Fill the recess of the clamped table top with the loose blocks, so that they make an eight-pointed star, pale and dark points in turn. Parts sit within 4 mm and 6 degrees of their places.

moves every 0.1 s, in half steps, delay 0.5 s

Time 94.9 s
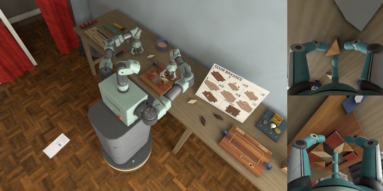C556 R564782494495599490458489410058t500462643i531518641m468519641e578716429 L489792578500600500476500597043t500533634i524486633m476486633e435736532

R562496432502504499500 Lt500495500i495503500m505503500
R561498433502504499500 Lt500495499i500500499m500500499
R561498433502504499500 Lt500495500
R561498433 Lt500499499i496501498m504501498
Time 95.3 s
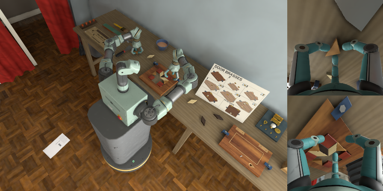C556 R571778486496600491456490411061t500461641i533519641m467519641e585712420 L489792578500600500476500597030t500528633i518489633m482490633e435736532

R562496432502504499500 Lt500498498i492504497m508504497
R562498432 Li492505497m508504497
R562498432502504499500 L499496498
R564498434502504499500 L499486498t500496498i492504496m508503496
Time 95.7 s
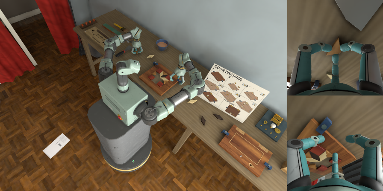C556 R581778475496600493454492412061t500461641i533519641m467520641e594713408 L489792578500600500476499597023t500522633i516491633m484491633e435735532

R562498435502504499500 L499474496t500496497i491504495m509503495
R561498433502504499500 L505456487t500495497i490504494m510503494e504490499
R562498432502504499500 L511442470
R562498432502504499500 L524436444t500494497i488505493m511503494
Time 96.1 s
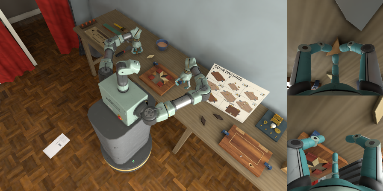C556 R592778464497600494452493413061t500461641i533519641m467520641e599712396 L489792578500600500476500597022t500522633i516492633m484493633e435735532

R562498432502504499500 L536438419t500494496m512504493
R562498432502504499500 L547452396
R562498432 L552468386
R561498433502504499500 L555482379
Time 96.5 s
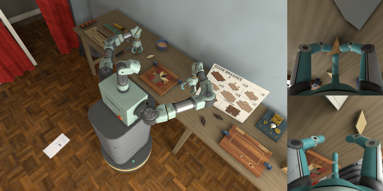C556 R603778453497600495450494414061t500461641i533519641m467520641e603712384 L490788577500600500476499597022t500522633i516492633m484493633e434733532

R562498435502504499500 L555492376
R562496435 L555498376497498500500
R562496435500504497500 L554498377
R561498433500504497500 L555498379
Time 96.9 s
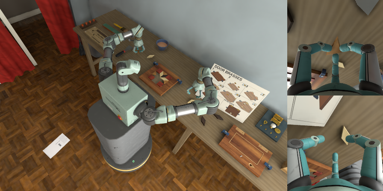C556 R614778442497600496448495415061t500461641i533519641m467520641e604713373 L496779564500600501476499597022t500521632i516492634m484493633e433731532

R561498433503504498500 L555498379
R561500433502504499500 L555498379
R561500433502504499500 L555498379e575510492
R559502434502504499500 L554500377e584506488
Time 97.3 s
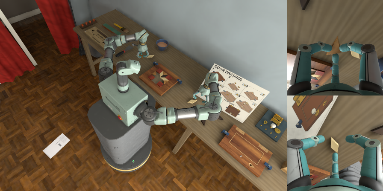C556 R624778431498600497446496416061t500461641i533519641m467520641e605713365 L505777543500600501475499597022t500521632i516492634m485493633e438733532

R559504434502504499500 L554500377
R560510436502504499500 L554504377e593504479
R560516436500504497500 L553506380t500494497i488505492m512503493e598504473
R557524438500504497500 L550512387500498500500e593514469
